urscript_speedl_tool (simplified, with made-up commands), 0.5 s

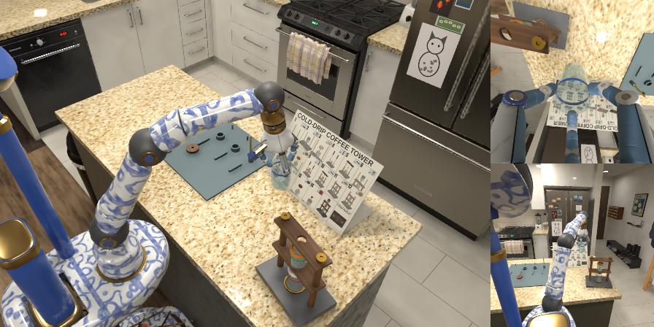R 103 771 824, 18 98 9, -21 -5 98, 53, tips 0 -34 146, 30 17 146, -30 17 146. Base. Camera 1163, 0 68 73, 100 0 0

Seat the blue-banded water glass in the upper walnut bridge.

speedl(in_tool([0.000, 0.000, 0.000, 0.00, 0.00, 0.00]), a=5)
rq_move(187)
set_thumb([0.000, 0.000, 0.000])
set_index([0.000, 0.000, 0.000])
set_middle([0.000, 0.000, 0.000])
set_base([0.001, -0.099, 0.005])
